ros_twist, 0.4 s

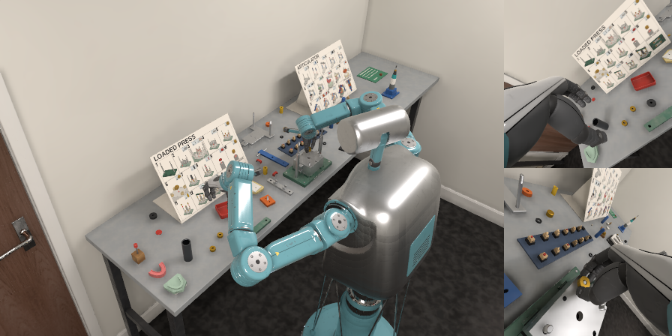R 526 -308 88, 0 0 -100, 21 -98 0, 19, tips 15 31 124, 24 65 125, 6 64 125. L 430 351 297, 0 -1 -100, -100 -1 0, 63, tips 15 -7 125, 21 -85 125, 4 -86 125. Base. Camera -389 1125 1388, 50 -57 -64, -75 -66 0

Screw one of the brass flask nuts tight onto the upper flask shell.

right_twist: {linear: {x: -0.002, y: -0.003, z: 0.001}, angular: {x: -0.01, y: 0.00, z: 1.95}}
right_gripper: {position: 0.020}
right_thumb: {thumb_x: 0.000, thumb_y: -0.004, thumb_z: 0.001}
right_index: {index_x: -0.001, index_y: 0.002, index_z: -0.002}
right_middle: {middle_x: 0.000, middle_y: 0.001, middle_z: -0.001}
left_twist: {linear: {x: 0.000, y: 0.000, z: 0.000}, angular: {x: 0.00, y: 0.00, z: 0.00}}
left_gripper: {position: 0.064}
left_thumb: {thumb_x: 0.000, thumb_y: 0.000, thumb_z: 0.000}
left_index: {index_x: 0.000, index_y: 0.000, index_z: 0.000}
left_middle: {middle_x: 0.000, middle_y: 0.000, middle_z: 0.000}
cmd_vel: {linear: {x: 0.000, y: 0.000}, angular: {z: 0.000}}
